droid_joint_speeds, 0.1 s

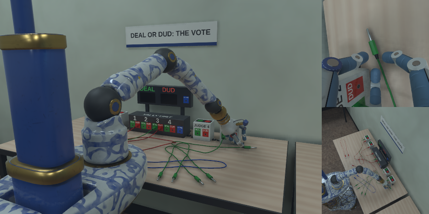R joints 8 64 -21 77 -6 7 -143, 694 -309 41, 46 -44 -78, -57 53 -63, 26, tips 0 -21 147, 18 11 146, -18 11 146. Torso joints 505. Base. Camera -571 -509 489, 88 43 -21, 44 -90 -2

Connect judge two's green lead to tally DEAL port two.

[0.23, 0.36, 0.14, -0.64, -0.04, 0.22, -0.05, 0.81, 0.000, 0.000, 0.000, 0.000, 0.000, 0.000, 0.000, 0.000, 0.000, 0.000, 0.000, 0.000, 0.00]
